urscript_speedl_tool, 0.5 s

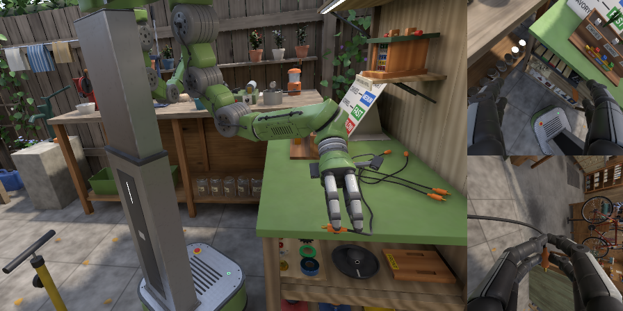R 182 324 395, -9 59 -80, -22 -80 -56, 0, tips 19 -1 146, 18 7 148, -18 12 145, -18 -12 145. L -96 223 1519, 59 80 -5, 36 -32 -87, 126, tips 18 74 147, 18 -74 147, -18 -74 147, -18 74 147. Base. Camera 451, -4 38 92, 100 9 0

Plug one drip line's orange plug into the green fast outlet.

speedl(in_tool([0.050, 0.145, 0.070, -0.29, -0.05, 0.11]), a=5) # right
rq_move(255) # right
set_thumb([0.000, 0.000, 0.000]) # right
set_index([0.000, 0.000, 0.000]) # right
set_middle([0.000, 0.000, 0.000]) # right
set_ring([0.000, 0.000, 0.000]) # right
speedl(in_tool([0.000, 0.001, 0.000, 0.00, 0.00, 0.00]), a=5) # left
rq_move(0) # left
set_thumb([0.000, 0.000, 0.000]) # left
set_index([0.000, 0.000, 0.000]) # left
set_middle([0.000, 0.000, 0.000]) # left
set_ring([0.000, 0.000, 0.000]) # left
set_base([0.000, 0.000, 0.000])
